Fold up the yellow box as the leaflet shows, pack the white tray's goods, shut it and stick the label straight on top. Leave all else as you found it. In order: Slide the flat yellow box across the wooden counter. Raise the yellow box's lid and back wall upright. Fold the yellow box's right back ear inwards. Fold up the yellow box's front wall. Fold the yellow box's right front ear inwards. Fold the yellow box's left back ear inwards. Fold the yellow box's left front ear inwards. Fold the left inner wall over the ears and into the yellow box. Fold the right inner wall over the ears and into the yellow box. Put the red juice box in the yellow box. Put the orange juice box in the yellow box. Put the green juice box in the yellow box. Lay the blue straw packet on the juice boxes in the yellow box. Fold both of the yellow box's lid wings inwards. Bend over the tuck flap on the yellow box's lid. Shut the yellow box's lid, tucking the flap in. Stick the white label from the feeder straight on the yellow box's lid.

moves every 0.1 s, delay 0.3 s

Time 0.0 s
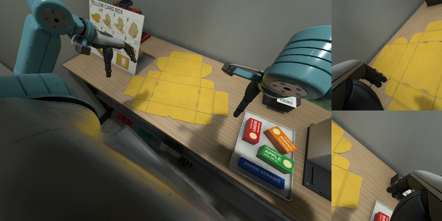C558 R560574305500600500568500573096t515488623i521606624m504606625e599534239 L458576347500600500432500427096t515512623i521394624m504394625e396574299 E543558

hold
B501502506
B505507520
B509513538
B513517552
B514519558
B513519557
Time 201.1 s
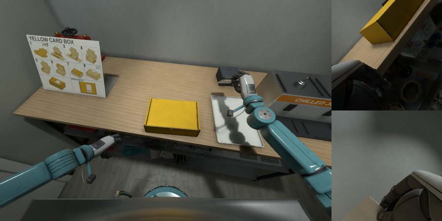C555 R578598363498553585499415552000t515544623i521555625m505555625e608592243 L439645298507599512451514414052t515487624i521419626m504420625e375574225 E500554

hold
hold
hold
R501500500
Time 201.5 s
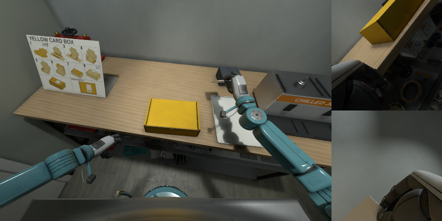C555 R572598363497552585498415552000t515544623i521555625m505555625e606593244 L439645298507599512451514414052t515487624i521419626m504420625e375574225 E500554

R501500500
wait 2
B498503497
B493511488
B486523476
B480535464
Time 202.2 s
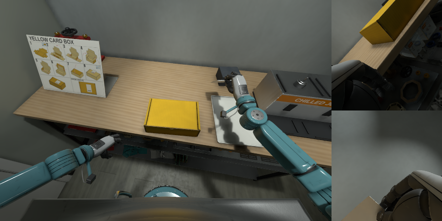C555 R573598363497552585498415552000t515544623i521555625m505555625e606593244 L439645298507599512451514414052t515487624i521419626m504420625e375574224 E500554

B475544455
B472550449
B471552446
B471552447
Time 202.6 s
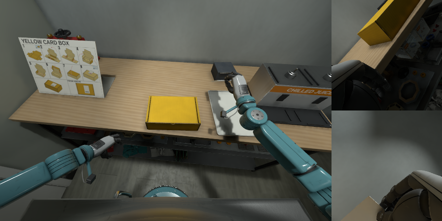C555 R573598363497552585498415552000t515544623i521555625m505555625e608593247 L439645298507599512451514414052t515487624i521419626m504420625e377574224 E500554

B473548450
B476542456
B481533466
B487522477
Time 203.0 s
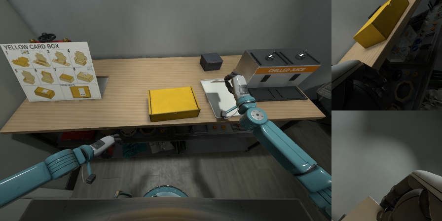C554 R573598363497552585498415552000t515544623i521555625m505555625e609593248 L439645298507599512451514414052t515487624i521419626m504420625e377574224 E500554

B495509490
hold
hold
hold
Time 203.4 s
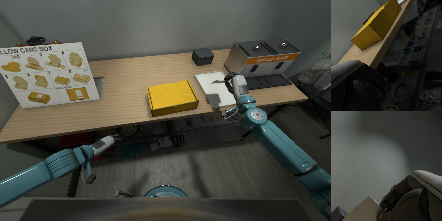C554 R573598363497552585498415552000t515544623i521555625m505555625e607593245 L439645298507599512451514414052t515487624i521419626m504420625e376574225 E500554

Rt500505498i500495498
hold
hold
R480497499500499500500 L507483512500501500500t500495500i500504499m500504500
